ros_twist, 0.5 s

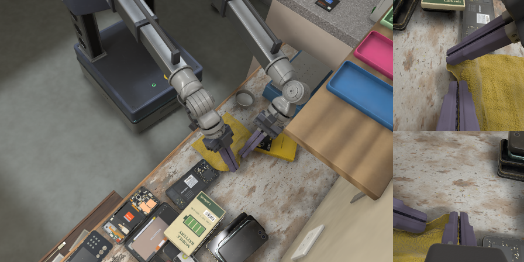R 902 -254 797, 65 8 -76, 12 -99 0, 2. L 889 -198 801, 1 -67 -74, -97 -20 16, 2. Camera 1074 -638 1740, -31 35 -88, 65 76 7

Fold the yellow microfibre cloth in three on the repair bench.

right_twist: {linear: {x: -0.036, y: -0.005, z: -0.022}, angular: {x: -0.02, y: 0.13, z: 0.00}}
right_gripper: {position: 0.004}
left_twist: {linear: {x: -0.050, y: -0.008, z: -0.021}, angular: {x: 0.13, y: 0.04, z: -0.25}}
left_gripper: {position: 0.000}
